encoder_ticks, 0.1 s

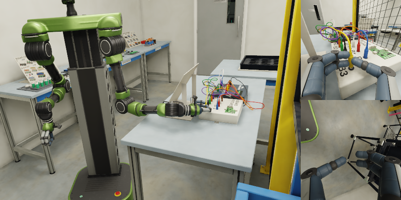R joints 0 -43 135 0 -99 -1, 257 -220 762, 55 1 -84, 84 0 55, 20, tips 0 -19 129, 12 18 130, -12 18 131. L joints 54 2 99 -65 -40 152, 223 754 943, -64 77 -7, 77 63 -9, 3, tips 0 9 127, 12 -11 130, -12 -10 131. Torso joints 570. Base. Camera 1523 430 1505, -93 -1 -36, 2 100 -7
2053,1556,3588,2049,922,2039,20,0,-19,129,12,18,130,-12,18,131,2661,2068,3178,1307,1595,3782,3,0,9,127,12,-11,130,-12,-10,131,570,0,0,2048

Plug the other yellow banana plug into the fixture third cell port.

2051,1557,3589,2049,921,2041,20,0,-19,130,12,19,131,-12,18,131,2661,2068,3161,1291,1602,3804,0,0,-2,119,12,3,122,-12,2,125,570,0,0,2048
